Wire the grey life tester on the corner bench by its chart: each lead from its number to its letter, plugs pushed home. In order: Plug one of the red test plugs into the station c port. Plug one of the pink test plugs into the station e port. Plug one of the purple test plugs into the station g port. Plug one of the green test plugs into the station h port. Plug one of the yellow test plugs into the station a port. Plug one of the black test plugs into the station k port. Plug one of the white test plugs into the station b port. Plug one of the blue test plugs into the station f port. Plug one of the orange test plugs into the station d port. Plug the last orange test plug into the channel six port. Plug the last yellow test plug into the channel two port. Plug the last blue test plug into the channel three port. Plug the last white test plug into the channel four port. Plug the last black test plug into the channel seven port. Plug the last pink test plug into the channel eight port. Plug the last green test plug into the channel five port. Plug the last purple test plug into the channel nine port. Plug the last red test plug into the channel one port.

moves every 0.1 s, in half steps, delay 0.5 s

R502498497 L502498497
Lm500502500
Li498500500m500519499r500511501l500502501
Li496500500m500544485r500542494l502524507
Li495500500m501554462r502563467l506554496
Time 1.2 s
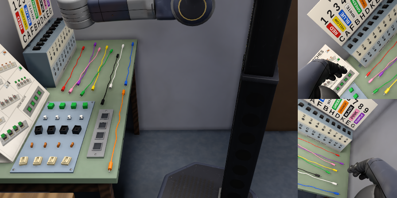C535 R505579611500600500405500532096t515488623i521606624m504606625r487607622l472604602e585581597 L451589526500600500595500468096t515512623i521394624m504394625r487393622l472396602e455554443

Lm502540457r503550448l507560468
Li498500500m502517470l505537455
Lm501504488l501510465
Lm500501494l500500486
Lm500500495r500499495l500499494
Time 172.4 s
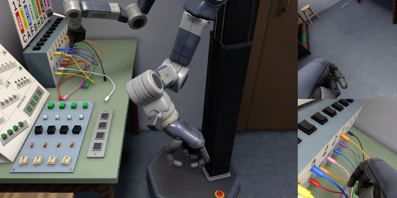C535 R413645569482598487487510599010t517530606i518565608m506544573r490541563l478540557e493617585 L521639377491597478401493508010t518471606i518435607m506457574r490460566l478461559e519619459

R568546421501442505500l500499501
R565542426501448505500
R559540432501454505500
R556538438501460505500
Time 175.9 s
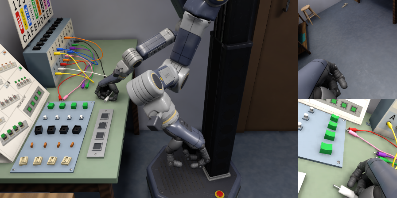C535 R451684517493597478406500533009t517530606i518564607m507544574r490541566l478539560e545622563 L521639377491597478401493508010t518471606i518435607m506457574r490460566l478461559e519619459

Rt500500499i500497498
Rt500507496i501493495m500500498r500500498l501501498
Rt501513493i502488492m500500497r500500497
Rt502514493i503487492m500500497l501500497
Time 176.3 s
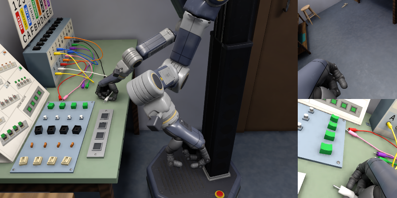C535 R451684517492597478406500533003t518533607i518559608m507544574r490541566l478539560e545622563 L521639377491597478401493508010t518471606i518435607m506457574r490460566l478461559e519619459

Rt502514493i502486492m500500497r500500497l501500497
Rt502514493m500500497r500500497
R501498503m500500497r500500497l500500498
R501486503500502500500m500500497r500500497l500500498
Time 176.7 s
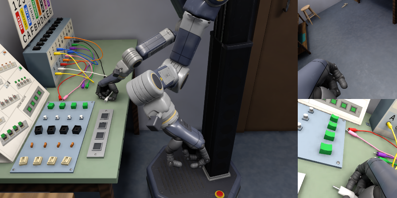C535 R451684517493597479406500533001t518534605i519557607m507544573r490541565l479539559e545622563 L521639377491597478401493508010t518471606i518435607m506457574r490460566l478461559e519619459

R501472505t502512494i503488493m500500497l500500498
R501468519500506500500t501508497i501492496m500500497r500501497l500501498
R501470535498512499500t501505498i501494497m500500497l500501498
R500472557499520497500r500501498
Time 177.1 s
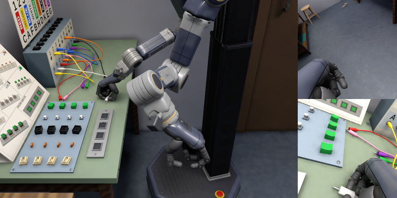C535 R451684517493597479406500533000t518535605i519556607m507544569r490540561l479540555e545622563 L521639377491597478401493508010t518471606i518435607m506457574r490460566l478461559e519619459

R497472579499528497500t501506497m500501498r500501498l500501499
R496472597498534496500l500501499
R495470605498536496500
R495468610499538497500r499501499e503498495
